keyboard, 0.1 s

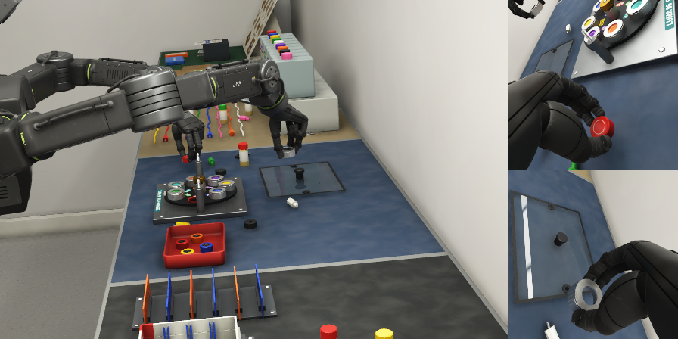R 34 490 1719, 0 100 0, 62 0 79, 29, tips 13 18 105, 21 60 105, 6 59 105, -8 36 47, -18 35 43. L -201 559 1973, 0 100 0, -68 0 73, 18, tips 13 -24 104, 20 -55 105, 6 -54 105, -8 -33 50, -18 -33 45. Base. Camera 604, -2 29 96, 100 7 0

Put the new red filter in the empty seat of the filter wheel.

R> x16 L> d2 r13 s16 q1 x15
